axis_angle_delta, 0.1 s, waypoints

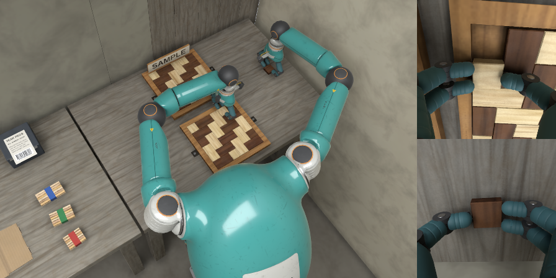R 596 -399 10, 0 0 -100, 97 25 0, 32, tips 0 -25 130, 12 24 130, -12 24 131. L 467 -131 21, 1 -1 -100, -98 -22 -1, 28, tips 0 24 130, 12 -21 131, -12 -21 131. Base. Camera -292 314 1423, 42 -22 -88, -37 -93 5

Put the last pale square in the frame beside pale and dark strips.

right position: 0.0 0.0 0.1; rotation: 0.90 -0.38 -0.23 0.3; gripper: 2.4; thumb: 0.0 0.3 0.0; index: 0.0 -0.6 0.0; middle: 0.0 -0.6 0.0
left position: 0.0 0.0 0.0; rotation: 0.12 0.75 0.65 0.3; gripper: 3.4; thumb: 0.0 0.4 0.0; index: 0.0 -0.3 0.0; middle: 0.0 -0.3 0.0
base: 0.0 0.0 0.0
